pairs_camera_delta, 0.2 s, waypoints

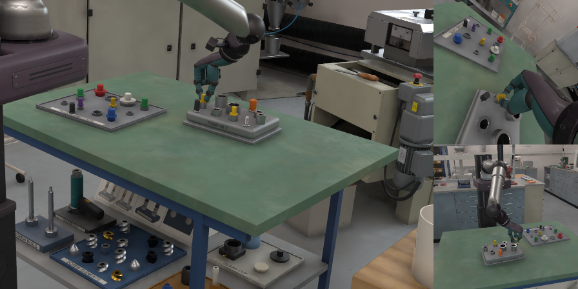R -33 -130 1868, -12 93 35, -70 -33 63, 0, tips 15 36 124, 16 56 125, 7 45 63, -10 43 56, -22 42 51. Base. Camera 621, 7 -93 -36

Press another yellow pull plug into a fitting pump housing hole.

position x=+0 y=-2 z=-1 rotation rx=+0.6 ry=+0.3 rz=-0.4 thumb thumb_x=+2 thumb_y=+18 thumb_z=-7 index index_x=+3 index_y=-18 index_z=-7 middle middle_x=+0 middle_y=-1 middle_z=+0 ring ring_x=+0 ring_y=-1 ring_z=+0 little little_x=+1 little_y=-1 little_z=+1 | base forward=-1 left=+0 turn_left=+0.0
